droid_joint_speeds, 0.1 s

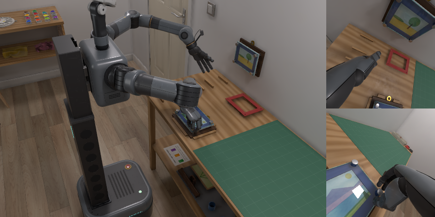R joints 75 78 -95 125 -123 92 -39, 409 -279 857, 0 0 -100, 31 -95 0, 27, tips 17 25 124, 25 68 124, 6 68 125, -13 40 66. L joints 83 55 -82 82 -72 47 -84, 626 -20 1029, -9 -86 -50, -65 -33 68, 27, tips 58 -103 74, 33 -140 101, 6 -153 101, -22 -144 97. Torso joints 641. Base. Camera -223 -1243 1867, 34 71 -61, 91 -43 0

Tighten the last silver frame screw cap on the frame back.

[0.11, 0.66, -0.39, 0.51, -0.88, -1.15, -1.38, 0.72, 0.000, 0.000, 0.000, 0.000, 0.000, 0.000, 0.000, 0.000, 0.000, 0.000, 0.000, 0.000, -0.06, -0.02, -0.02, -0.01, -0.02, -0.06, -0.02, 0.73, 0.000, 0.000, 0.000, 0.000, 0.000, 0.000, 0.000, 0.000, 0.000, 0.000, 0.000, 0.000, 0.035, 0.000, 0.000, 0.00]
